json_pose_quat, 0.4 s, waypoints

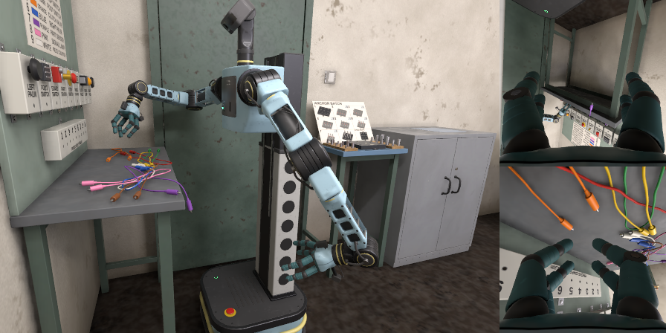R 509 -267 939, 33 44 -84, -80 60 0, 25, tips 18 -21 131, 19 21 131, -19 21 131, -19 -21 131. L 2 365 605, 64 -67 -39, 68 72 -12, 112, tips 19 66 131, 19 -66 131, -19 -66 131, -19 66 131. Base. Camera 420 1070 1101, -34 -91 -24, -94 34 2
{"right": {"position": [0.509, -0.267, 0.939], "rotation": [0.255, -0.431, 0.856, 0.128], "gripper": 0.025, "thumb": [0.018, -0.021, 0.131], "index": [0.019, 0.021, 0.131], "middle": [-0.019, 0.021, 0.131], "ring": [-0.019, -0.021, 0.131]}, "left": {"position": [0.002, 0.365, 0.605], "rotation": [0.493, 0.275, 0.787, -0.251], "gripper": 0.112, "thumb": [0.019, 0.066, 0.131], "index": [0.019, -0.066, 0.131], "middle": [-0.019, -0.066, 0.131], "ring": [-0.019, 0.066, 0.131]}, "base": [0.000, 0.000, 0.000]}

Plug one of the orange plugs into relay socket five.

{"right": {"position": [0.574, -0.256, 0.879], "rotation": [0.237, -0.594, 0.745, 0.190], "gripper": 0.024, "thumb": [0.018, -0.020, 0.131], "index": [0.019, 0.020, 0.130]}}
